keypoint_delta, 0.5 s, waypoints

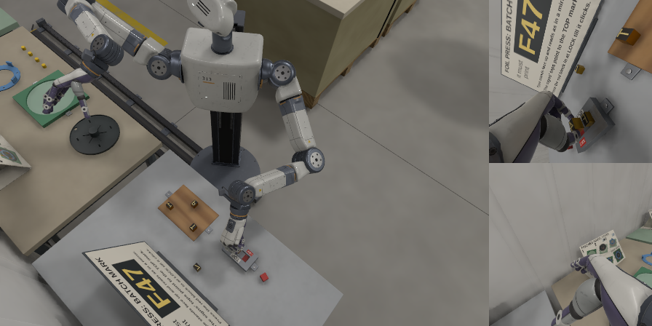R -493 823 640, -10 67 -74, -99 -9 5, 96, tips 15 -12 123, 21 106 124, 4 106 125, -13 107 122, -28 104 102. L 34 1192 343, 38 86 -33, 66 0 75, 10, tips 15 -28 124, 15 -62 125, 7 -45 63, -10 -42 56, -22 -41 51. Base. Camera 1251, 4 86 50, 100 -5 0

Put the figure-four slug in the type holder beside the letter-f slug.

R500500500 L499521501493501491506501507t501487496i502512496m500500500r500500500l501501500 B500500500
